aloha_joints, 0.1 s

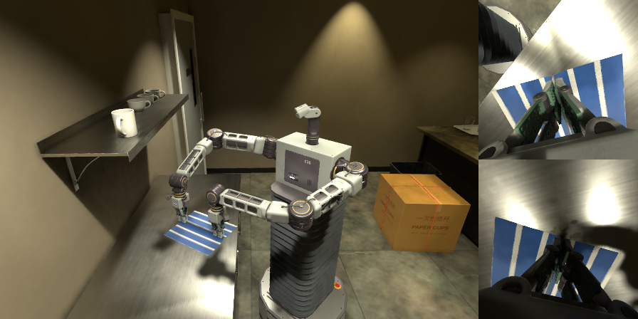R joints 106 61 -119 90 -82 73 -79, 607 -411 34, 2 2 -100, -97 -26 -3, 2. L joints 77 -5 -82 68 -107 93 -3, 546 -176 34, 1 0 -100, 96 27 1, 2. Torso joints 363. Camera 1216 727 944, -62 -67 -41, -73 68 -3
[1.339, -0.083, -1.424, 1.187, -1.860, 1.626, -0.055, 0.02, 1.854, 1.064, -2.080, 1.564, -1.429, 1.282, -1.383, 0.02, 0.363]

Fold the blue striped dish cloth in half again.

[1.392, -0.081, -1.402, 1.192, -1.845, 1.663, -0.057, 0.00, 1.890, 1.069, -2.045, 1.564, -1.420, 1.323, -1.385, 0.00, 0.363]
